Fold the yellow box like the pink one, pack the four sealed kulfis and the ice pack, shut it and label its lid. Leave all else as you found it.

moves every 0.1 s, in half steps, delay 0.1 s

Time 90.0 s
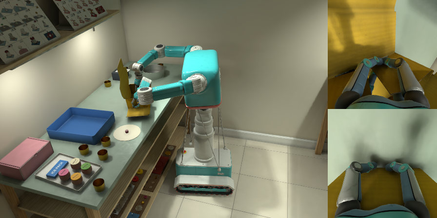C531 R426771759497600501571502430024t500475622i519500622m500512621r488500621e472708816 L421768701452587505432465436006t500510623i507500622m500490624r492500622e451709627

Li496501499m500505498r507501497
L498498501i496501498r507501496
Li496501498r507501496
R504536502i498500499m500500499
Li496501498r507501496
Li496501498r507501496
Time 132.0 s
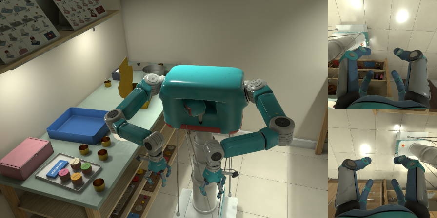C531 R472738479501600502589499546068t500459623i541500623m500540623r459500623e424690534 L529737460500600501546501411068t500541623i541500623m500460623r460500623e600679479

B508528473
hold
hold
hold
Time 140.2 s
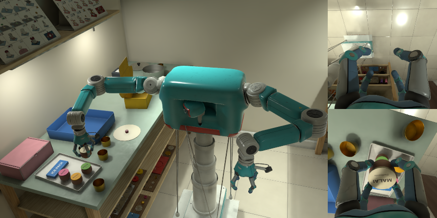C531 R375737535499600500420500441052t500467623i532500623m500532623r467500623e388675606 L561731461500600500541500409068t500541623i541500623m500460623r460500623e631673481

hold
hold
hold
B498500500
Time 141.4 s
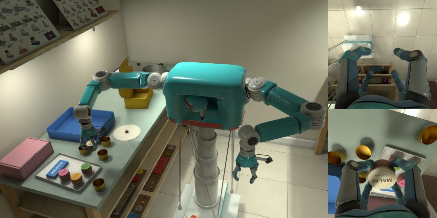C531 R380737551500600500419500441052t500467623i532500623m500532623r467500623e394675622 L567732476500600500541500409068t500541623i541500623m500460623r460500623e637673496

B444500501
B439500501
R502494503 B436500501
B433499501
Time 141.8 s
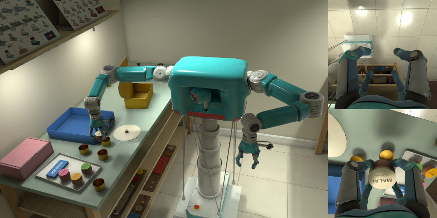C531 R388737573500600500419500441052t500467623i532500623m500532623r467500623e402675644 L575731498500600500541500409068t500541623i541500623m500460623r460500623e645673518

B430499501
B428499501
B427500500
B426500500
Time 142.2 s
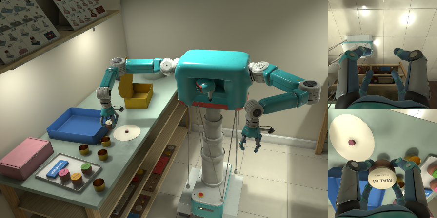C531 R398737601500600500420500440052t500467623i532500623m500532623r467500623e412675672 L585731526500600500541500409068t500541623i541500623m500460623r460500623e655673547

B427500500
B428500500
B429500500
B431500500
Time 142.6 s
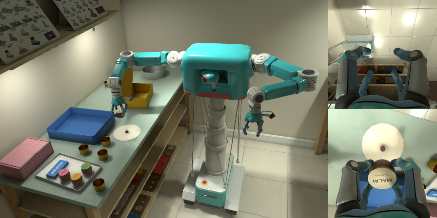C531 R408737627500600500420500440052t500467623i532500623m500532623r467500623e422675702 L594731552500600500541500409068t500541623i541500623m500460623r460500623e666673576

B434500500
B438500500
B441500500
B446500501
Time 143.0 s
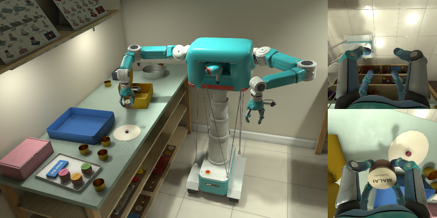C531 R419737657500600500420500440052t500467623i532500623m500532623r467500623e432675728 L605731583500600500541500409068t500541623i541500623m500460623r460500623e675673603

B452500501
B458499501
B463499501
B469500500
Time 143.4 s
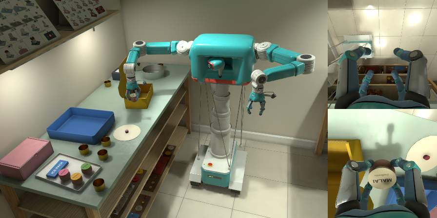C531 R426737677500600500420500440052t500467623i532500623m500532623r467500623e439675748 L613731603500600500541500409068t500541623i541500623m500460623r460500623e682673623

B476500499
B484500499
B491500499
Ri484499495r517499495
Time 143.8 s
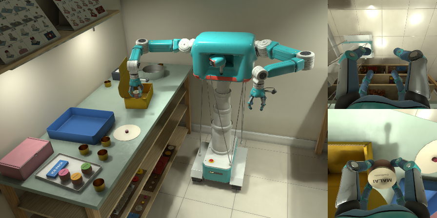C531 R429737687500600500420499440052t500467623i532500623m500532623r467500623e443675758 L616731613500600500541500409068t500541623i541500623m500460623r460500623e686673633

Ri484499495r517499495
Ri484499495r517499495
Ri484499495r517499495
Ri484499495r517499495
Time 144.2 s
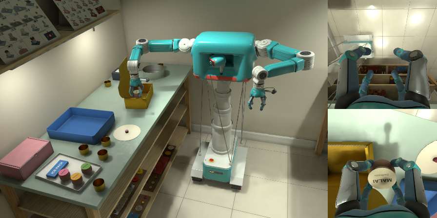C531 R430737687500600500420500440052t500467623i532500623m500532623r467500623e443675759 L617731614500600500541500409068t500541623i541500623m500460623r460500623e686673634

Ri484499495r517499495
Ri484499495r517499495
Ri484499495r517499495
Ri484499495r517499495
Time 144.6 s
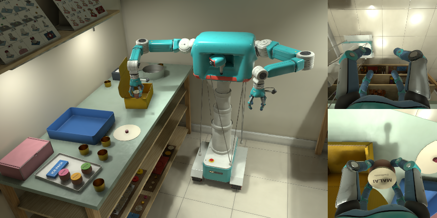C531 R430737687500600500420500440052t500467623i532500623m500532623r467500623e443675759 L617731614500600500541500409068t500541623i541500623m500460623r460500623e686673634

Ri484499495r517499495
R503498512i484498495r517498495 B500500500
R507500541i484498495r517498495
R511500569i484498495r517498495
